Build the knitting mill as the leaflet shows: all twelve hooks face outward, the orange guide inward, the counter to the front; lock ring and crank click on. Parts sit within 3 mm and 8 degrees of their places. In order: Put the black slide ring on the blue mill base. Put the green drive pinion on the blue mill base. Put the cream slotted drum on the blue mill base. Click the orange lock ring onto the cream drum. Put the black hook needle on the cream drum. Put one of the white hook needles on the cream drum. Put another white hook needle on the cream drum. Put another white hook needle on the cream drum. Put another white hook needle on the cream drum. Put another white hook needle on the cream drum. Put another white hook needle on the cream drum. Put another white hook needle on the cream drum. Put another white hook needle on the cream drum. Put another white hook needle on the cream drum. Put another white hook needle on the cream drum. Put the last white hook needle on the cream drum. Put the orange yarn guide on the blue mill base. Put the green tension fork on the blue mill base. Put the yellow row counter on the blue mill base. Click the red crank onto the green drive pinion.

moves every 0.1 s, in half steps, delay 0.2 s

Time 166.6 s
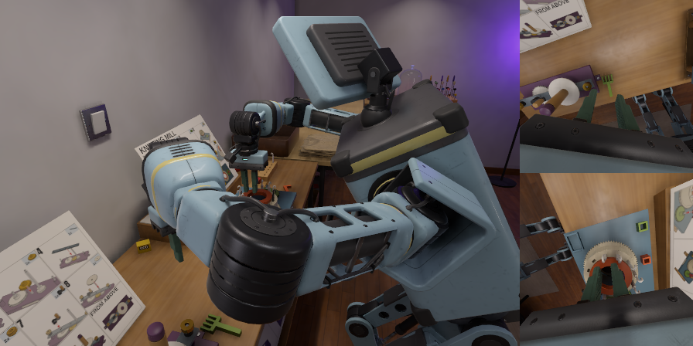C524 R490615473504600500407503536018e532569535 L458609385500600500574499568034e497557319

R517510612500536500500
R517514612503536499500
R517516612503536499500
R517516612502534501500e570506551
R517516612500534500500
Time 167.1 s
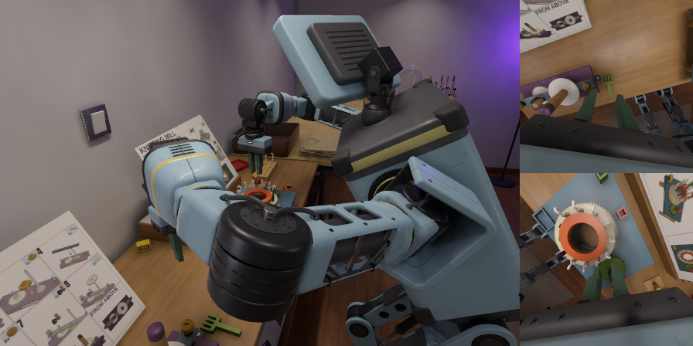C524 R495614501503600500423502563018e549570553 L458609385500600500574500568034e497557319

R517514612501534498500
R517512612503536499500
R516516614502536501500
R516516614502534501500
R517516612502534501500e550504517
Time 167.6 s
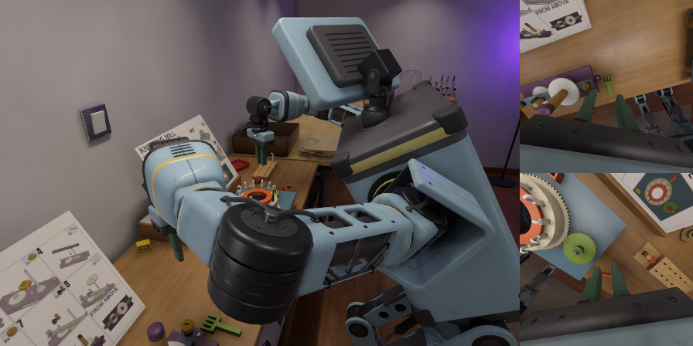C524 R500618531503600500447502585018e568573564 L458609385500600500574500568034e497558319

R516514611502534501500
R517514612502534501500
R517516612501536498500
R517516612502536501500
R517516612502534501500
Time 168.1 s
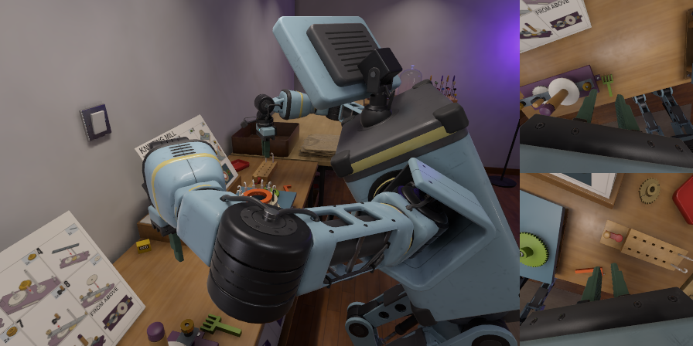C524 R505623562502600499477501597018e580576568 L458609385500600500574500568034e497558319

R517514612502534501500
R517516612503534499500e494498499
R515518608503534499500
R513520600502532501500
R511528580502526501500
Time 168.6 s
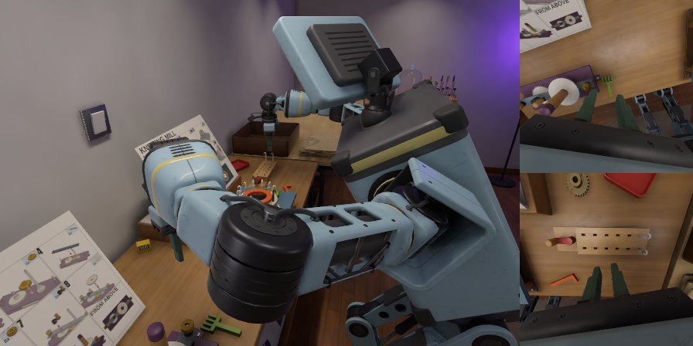C524 R511627592502600499510501599018e583577569 L458609385500600500574500568034e497557319

R508534555502516501500
R503530530502508501500
R500516512
hold
hold
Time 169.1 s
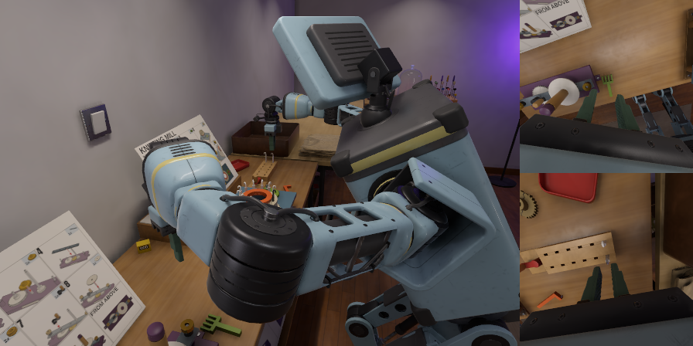C524 R514634611501600499530500595018e577580567 L458609385500600500574500568034e497557319

hold
R500514500499502497500
R503528499
R503536499
R502536501
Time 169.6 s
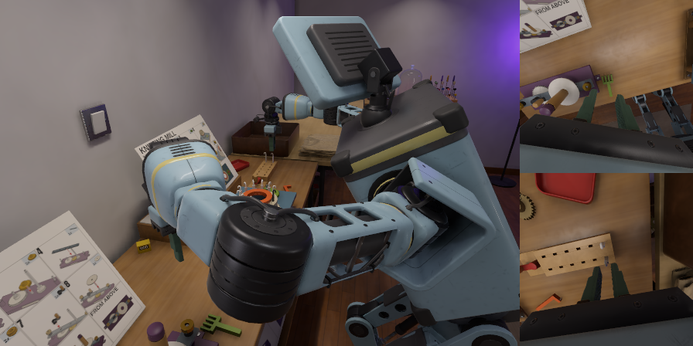C524 R514636611502600500531500595018e576580567 L458609385500600500574500568034e497557319

R500534500
R500526500
R500514500
hold
hold
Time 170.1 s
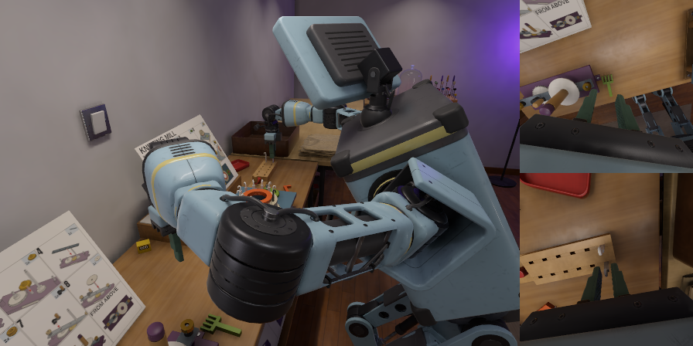C524 R514645611503600499531500595018e576584567 L458609385500600500574500568034e497557319

hold
R500500500500500500494
hold
R500500500500500500494
R500500500500500500496
R500500500500500500497
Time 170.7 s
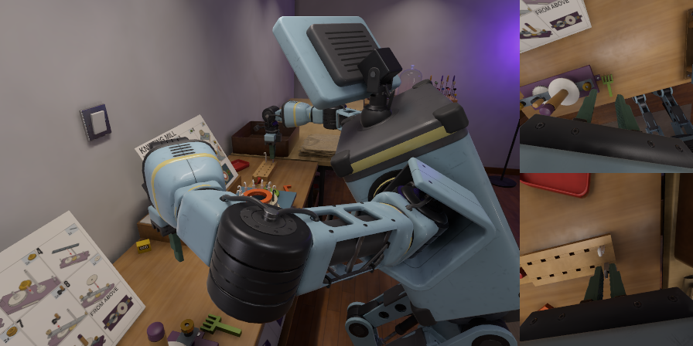C524 R514645611502600499531500595012e576584567 L458609385500600500574500568034e497557319

hold
R500484500500500500497
R500458500
R499432490500496500500
R496416469500486500500
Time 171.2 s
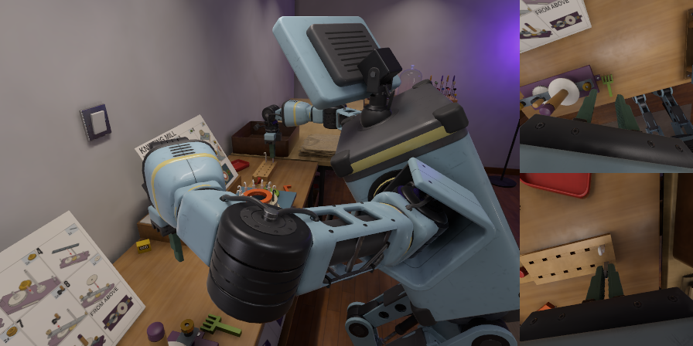C524 R514643611502600499531500595008e576584567 L458609385500600500574500568034e497557319

R492420441500474500500
R489438411500464500500
R488456394500456500500e531480507
R488468387500452500500
R487474381498450499500
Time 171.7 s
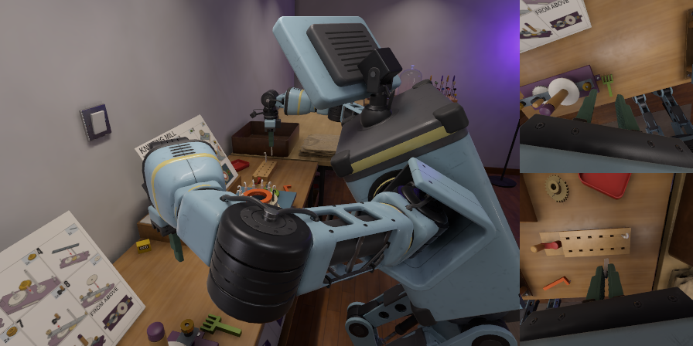C524 R512624596502600500510499600008e582577569 L458609385500600500574500568034e497557319

R487476381498450499500
R486476383498450499500
R486476383498452499500
R487476381498452499500
R487476381498450499500e464486489
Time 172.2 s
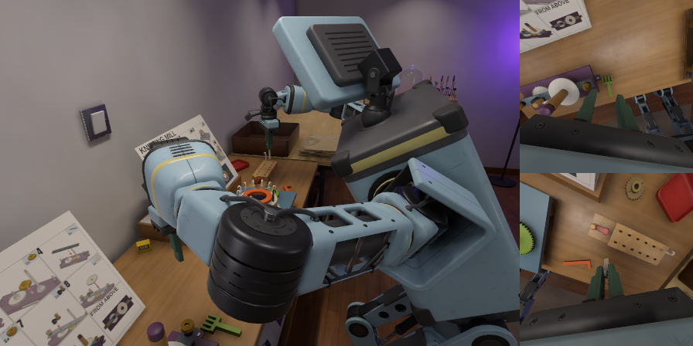C524 R508617565502600502465499594008e584574569 L458609385500600500574500568034e497558319

R486476383498450499500e458478484
R486474383498450499500
R488476384498452499500
R486474383498452499500
R488476384498452499500
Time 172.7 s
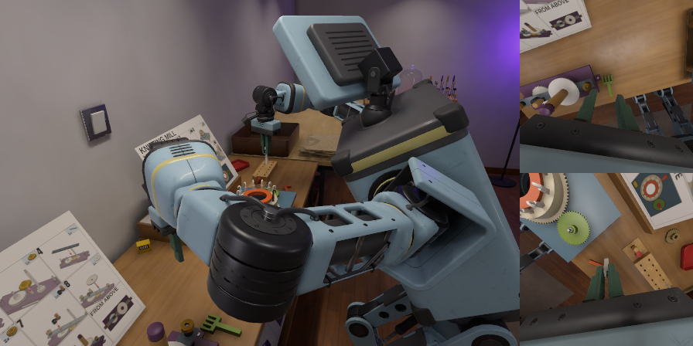C524 R504610534502600502426500568008e573570566 L458609385500600500574500568034e497557319

R488476384498450499500
R488476384498450499500e429474451
R488478384498452499500
R488484384500452500500
R488494384500450500500
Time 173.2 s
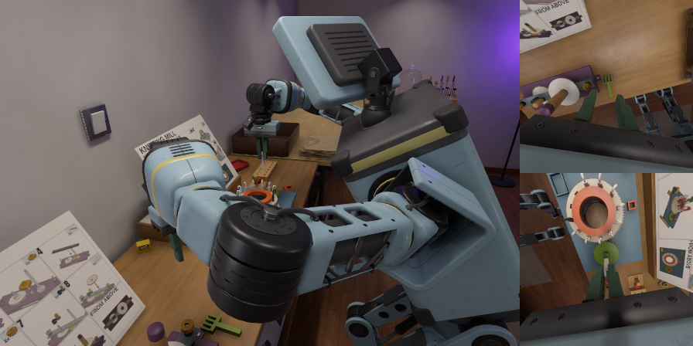C524 R500603502502600502404501528008e555565556 L458609385500600500574500568034e497557319

R487512388498454499500
R489534401498458499500
R493548428497470501500e461518457
R497554460499484502500e479522480
R498542485499494502500e492518495
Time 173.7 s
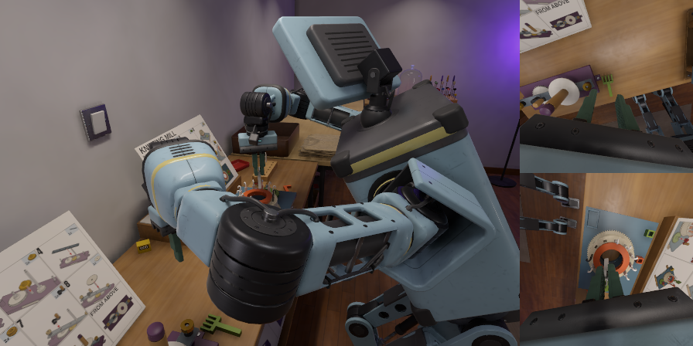C524 R497606473502600502401502486008e536564538 L458609385500600500574500568034e497558319

R499522497
hold
R500500500500500500500
hold
R501500498
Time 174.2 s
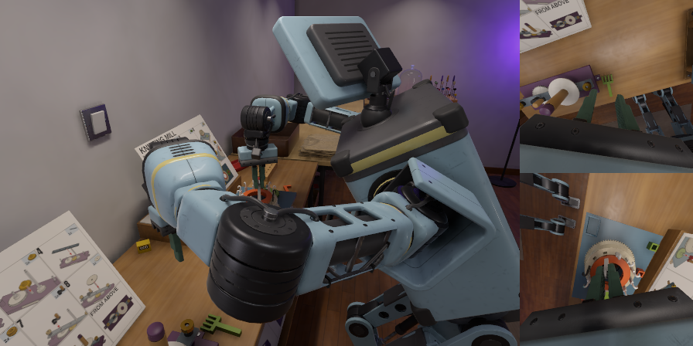C524 R496613470501600502402501481008e533568535 L458609385500600500574500568034e497557319

R502502497
R503504492499500497500
R504504490
R503506492501500498500
R500508496
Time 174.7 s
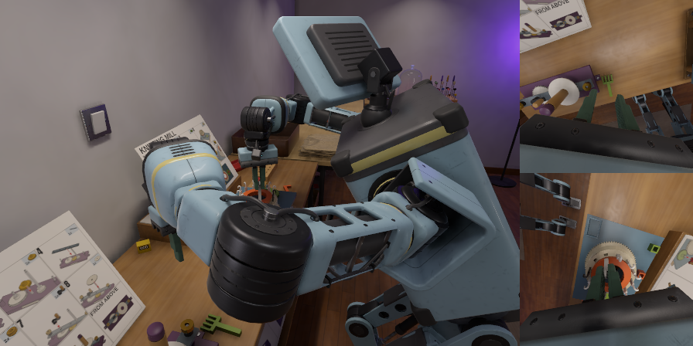C524 R497614469502600502402503481008e533568535 L458609385500600500574500568034e497557319

R499510497
R500512500
R500512500
R500510500
R500510500
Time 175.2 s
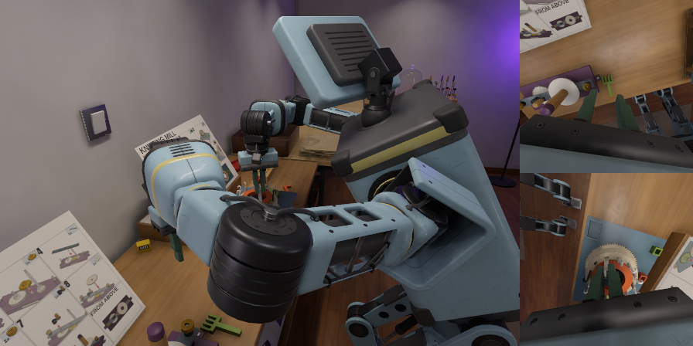C524 R497616468503600502402503481008e532569534 L458609385500600500574500568034e497557319

R500512500
R500512500
R502510501
R502510501
R500510500
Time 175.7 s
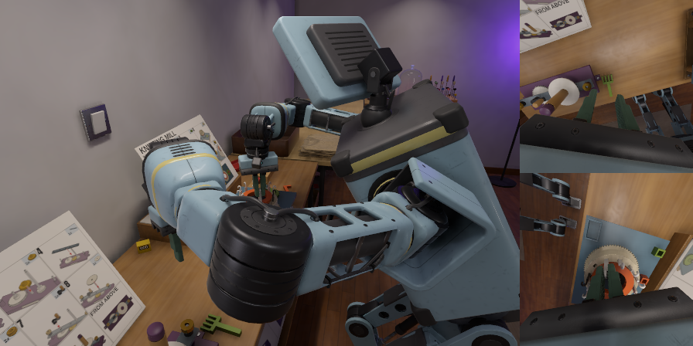C524 R497619468503600502402503481008e532571534 L458609385500600500574500568034e497557319

R500512500
R499512502
R499510502
R499510502
R500512500
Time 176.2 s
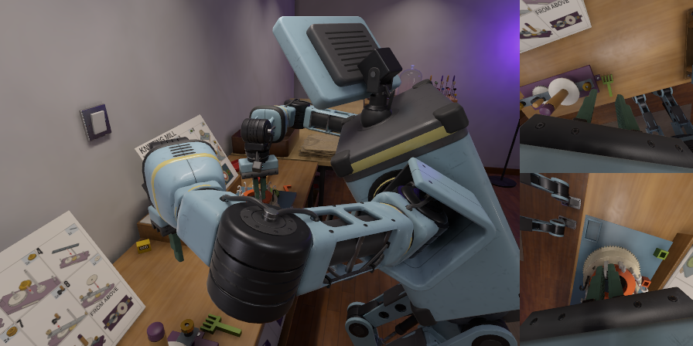C524 R497622468503600502402503481008e532572534 L458609385500600500574500568034e497557319

R502512501
R501510503
R499510502
R499510502
hold
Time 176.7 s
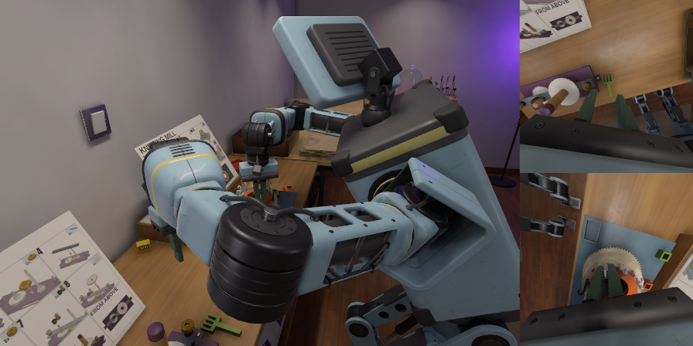C524 R497625468503600502402503481008e532574535 L458609385500600500574500568034e497557319

hold
hold
R501500503500500500510
hold
R500500500
hold
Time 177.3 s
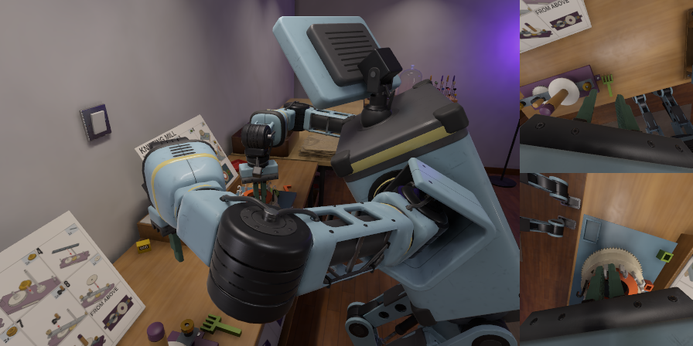C524 R497626468503600502402503481016e532575535 L458609385500600500574500568034e497557319

R501484498
R500460500
R501442517500508500500
R502438546500520500500
R504454578502532501500
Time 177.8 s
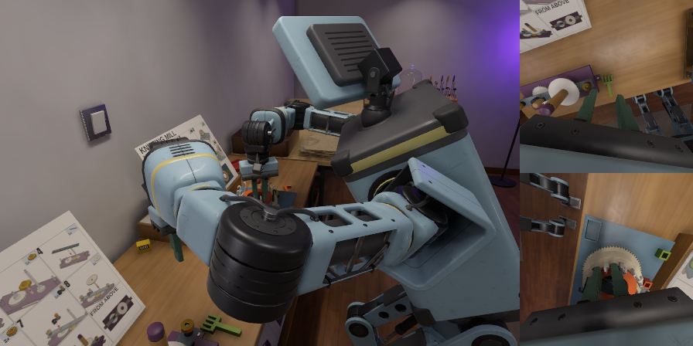C524 R497622468503600502402503481018e532573535 L458609385500600500574500568034e497557319

R503480601502540501500e555490563
R504502611500544500500e565500569
R505510614500546500500e569506564
R505514614500546500500e568512557
R504514615502546501500e569510552
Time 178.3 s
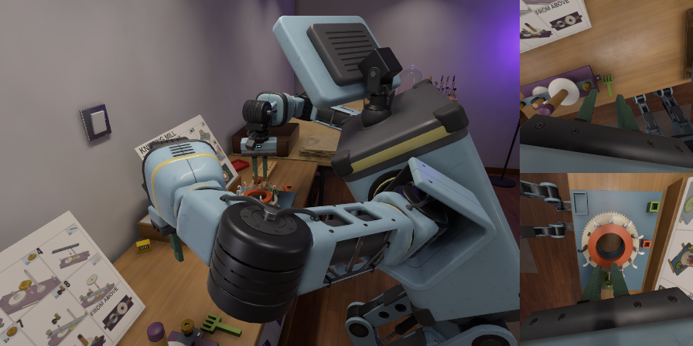C524 R498613489502600502401502511018e544569548 L458609385500600500574500568034e497557319

R505516616502548501500
R505516614503546499500
R505516614501546498500
R504514615502546501500
R506514615502546501500
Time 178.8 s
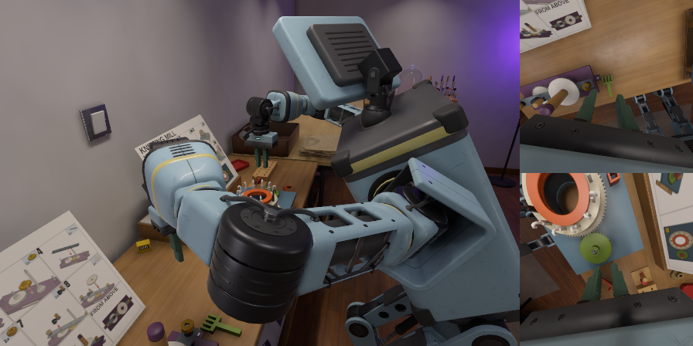C524 R500617520503600501415502552018e562572561 L458609385500600500574500568034e497558319

R505514614502546501500
R505514614502546501500e536502513
R504516615502546501500
R504514615502546501500
R505516614500546500500
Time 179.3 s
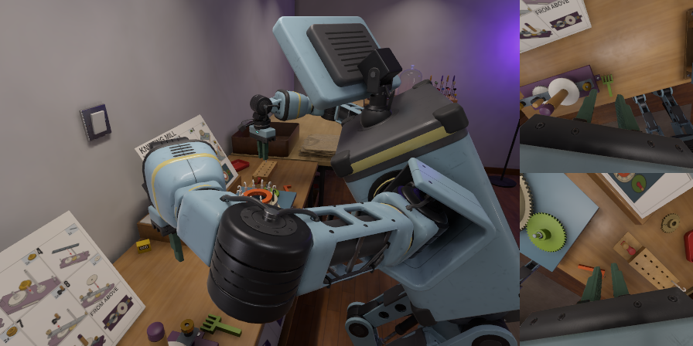C524 R502621551503600501445501584018e575575567 L458609385500600500574500568034e497558319

R505516614500548500500
R505516614502546501500
R505514614502546501500
R505514614502546501500
R503516605502542501500e464498487
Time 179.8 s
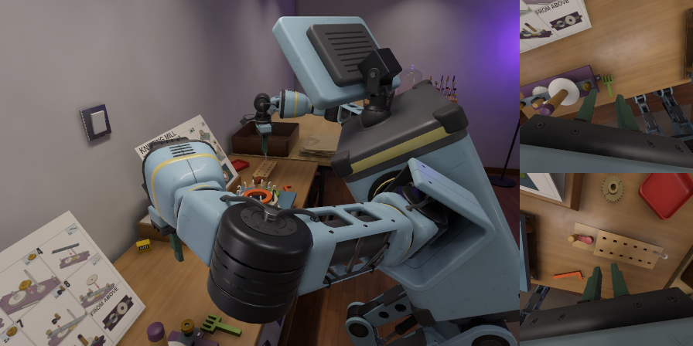C524 R504625582503600500486501599018e578577567 L458609385500600500574500568034e497558319

R502520591502536501500
R501522578503532499500
R502530558503524499500
R497532538502516501500
R497522520
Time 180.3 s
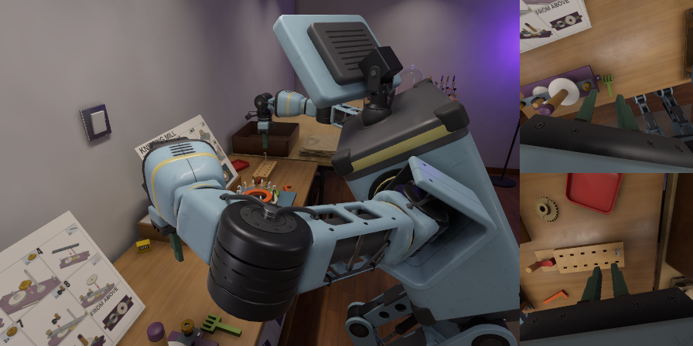C524 R506630609502600499524500597018e567578564 L458609385500600500574500568034e497557319

R499508506
hold
R498500499
R498504499
R498514499
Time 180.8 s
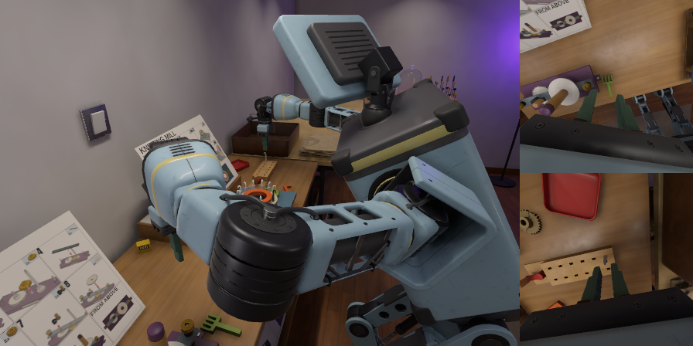C524 R506634614502600499531500595018e560580561 L458609385500600500574500568034e497557319

R498526499501502498500
R498536499
R500538500500500500500
R500534500
R500526500
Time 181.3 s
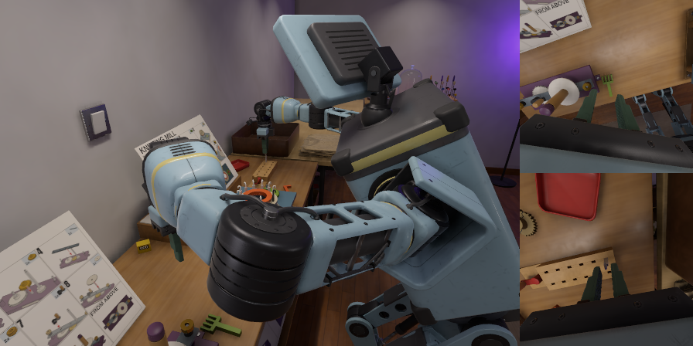C524 R506639614503600500532499595018e560582560 L458609385500600500574500568034e497557319

R500514500
hold
hold
hold
R500500500500500500494
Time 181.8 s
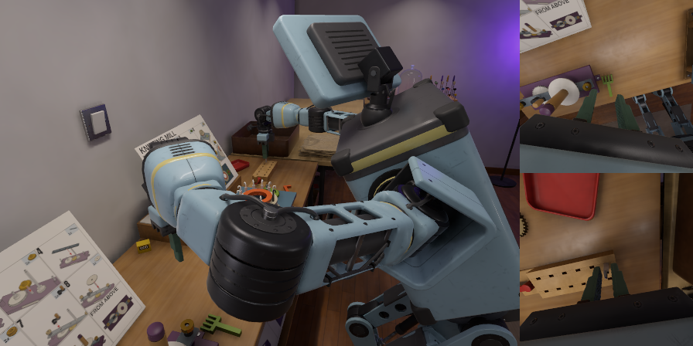C524 R506645614502600500531499595018e560585560 L458609385500600500574500568034e497557319

hold
R500500500500500500494
R500500500500500500496
R500500500500500500497
hold
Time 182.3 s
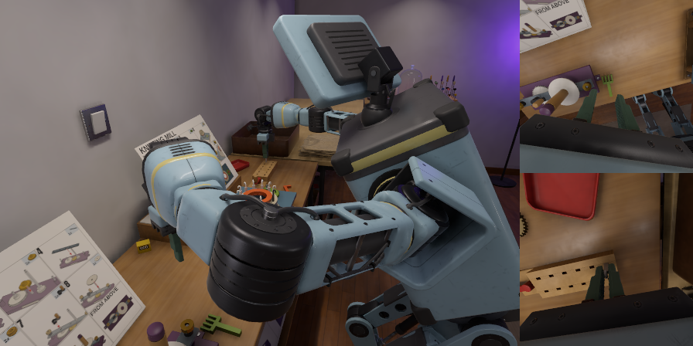C524 R506645614502600500531499595009e560585560 L458609385500600500574500568034e497557319

R500486500500500500497
R500458500
R499440490500494500500
R498438468500484500500
R500444451500474500500
R500456432500464500500
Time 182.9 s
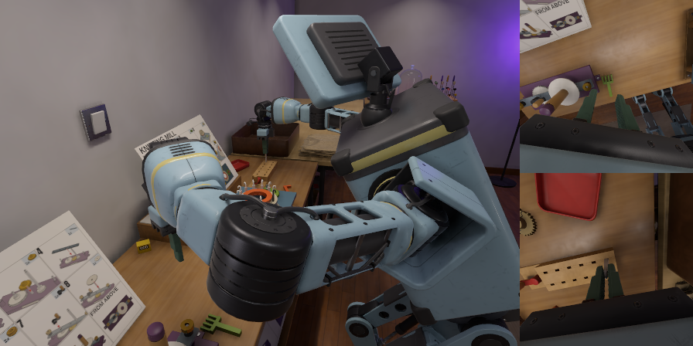C524 R505638613502600500530499596008e562581561 L458609385500600500574500568034e497557319

R499468415500456500500
R498472402498448499500
R498472390498442499500
R496472385497440501500e526488507
R497472383497440501500e514484504
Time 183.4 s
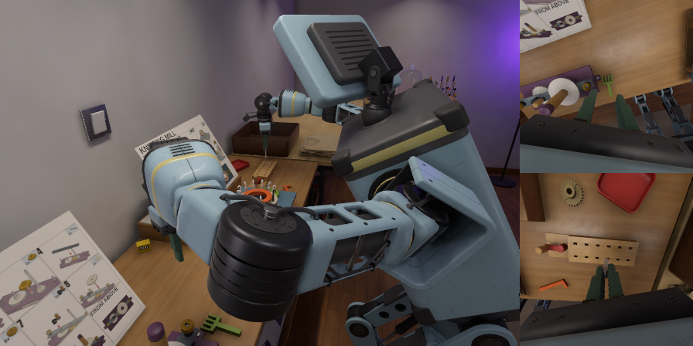C524 R505626594502600501494499600008e576577567 L458609385500600500574500568034e497557319

R499472384498440499500
R497472383498440499500
R497472383498438499500
R496472385498438499500
R496472385498440499500
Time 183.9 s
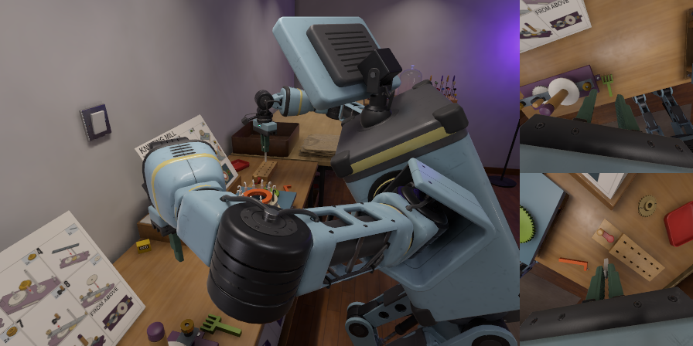C524 R504619563501600502443499582008e579574568 L458609385500600500574500568034e497558319

R497472383498440499500
R499472384498438499500e453482480
R498472386498440499500e451474477
R498472386498440499500
R498472386498440499500
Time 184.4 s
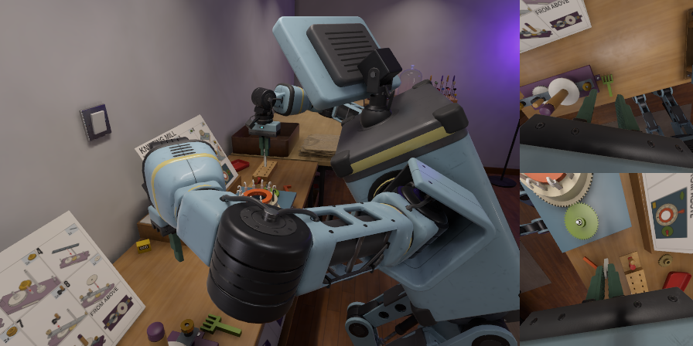C524 R503611532501600502407500537008e570571565 L458609385500600500574500568034e497557319

R498472386498440499500
R498476386498440499500
R499482384500440500500
R499490384500440500500e434480443
R499508391498442499500
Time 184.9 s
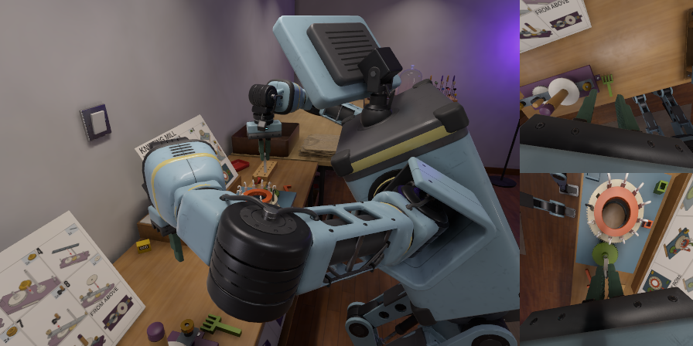C524 R502604501501600501402501482008e553566555 L458609385500600500574500568034e497557319

R499530403498448499500
R499548429500462500500
R499554460500480500500
R500542486
R499520497497498501500
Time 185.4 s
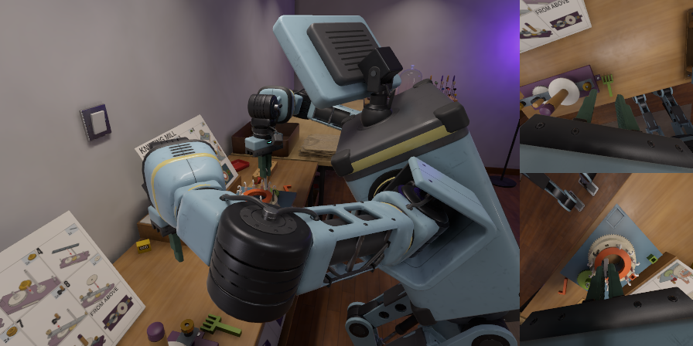C524 R501608475501600502422502437008e537566540 L458609385500600500574500568034e497557319

hold
hold
hold
R503500499
R507502497
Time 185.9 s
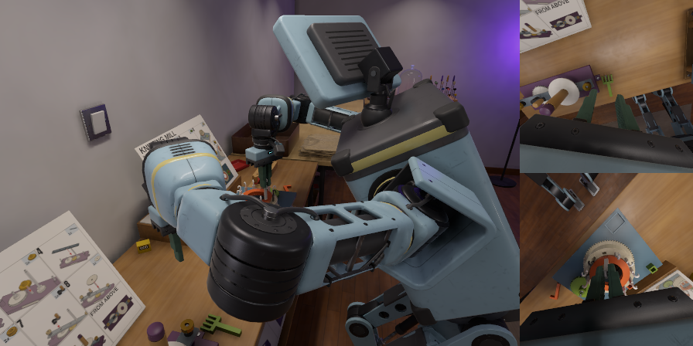C524 R501614473501600501424501435008e536569540 L458609385500600500574500568034e497557319

R508502495
R509502494499500502500
R508504495
R505506496
R504510498
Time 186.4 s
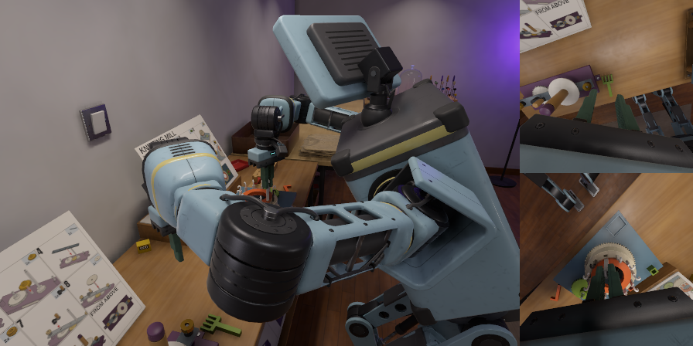C524 R503614471500600501424500435008e536569540 L458609385500600500574500568034e497557319

R501510498
R500510500
R500512500
R500512500
R500510500
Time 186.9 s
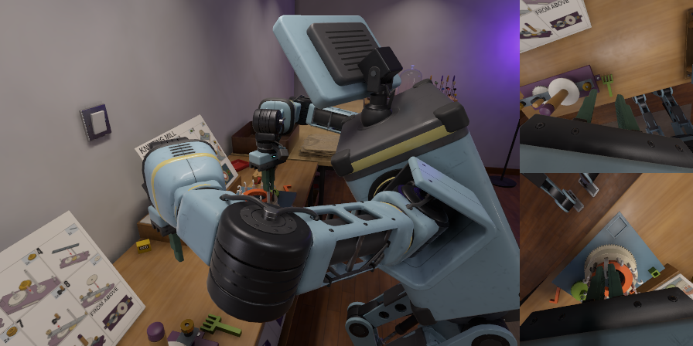C524 R504617471500600501424500435008e536571540 L458609385500600500574500568034e497557319

R500510500
R499512502
R500512500
R500510500
R500510500
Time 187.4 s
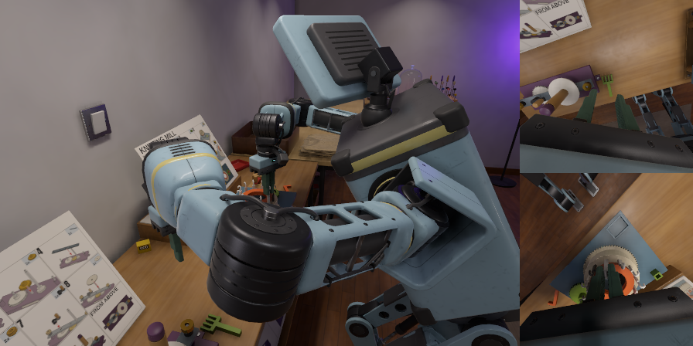C524 R504620471500600501424500435008e536572540 L458609385500600500574500568034e497557319

R500512500
R500512500
R500510500
R500510500
R500512500
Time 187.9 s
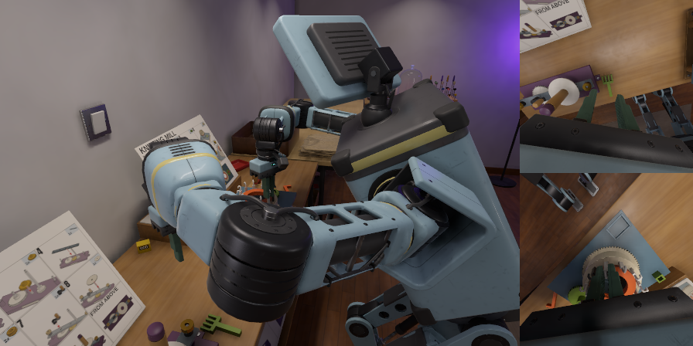C524 R504623471500600501424500435008e536574540 L458609385500600500574500568034e497557319

R500512500
R500510500
R500508500
hold
hold
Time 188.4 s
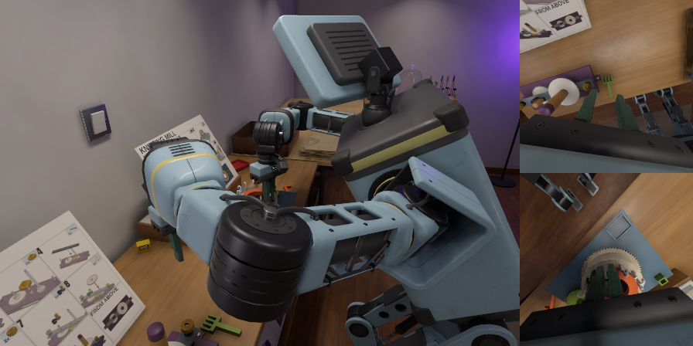C524 R504626471500600501424500435008e536576540 L458609385500600500574500568034e497557319

hold
R500500500500500500509
hold
hold
hold
R500484500
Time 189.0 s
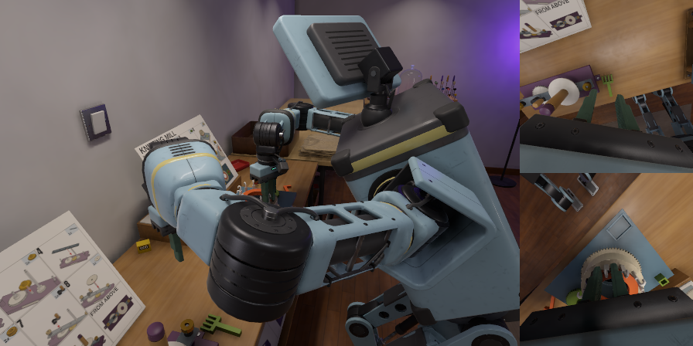C524 R504626471500600501424500435017e536576540 L458609385500600500574500568034e497557319

R500458500e501470498
R505444522
R515448559
R523464592
R526480610
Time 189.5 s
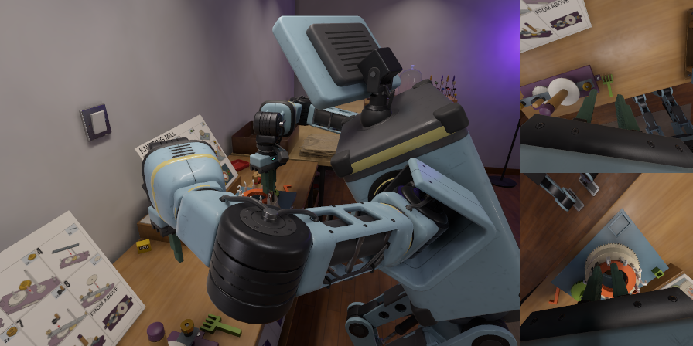C524 R504617474500600501424500435017e537571541 L458609385500600500574499568034e497557319

R527488616502500501500
R530490615e595504564
R529490617e601500558
R529490617
R529492617
